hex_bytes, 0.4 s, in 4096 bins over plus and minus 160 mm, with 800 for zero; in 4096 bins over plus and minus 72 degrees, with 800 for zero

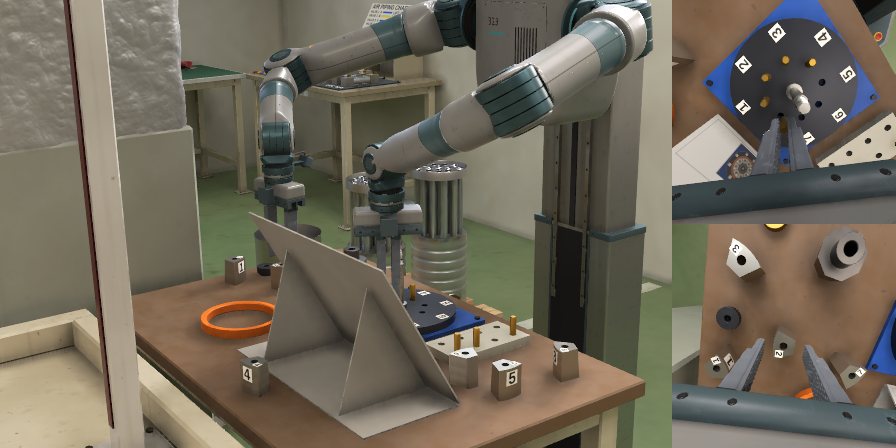R -138 646 2006, 0 100 0, 61 0 -79, 60. L 84 645 1753, 1 100 0, 100 -1 2, 11. Base. Camera 725, -1 28 96, 100 3 0

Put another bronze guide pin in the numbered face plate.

80080080080080080087A8037EB80E800800800F1A800800800
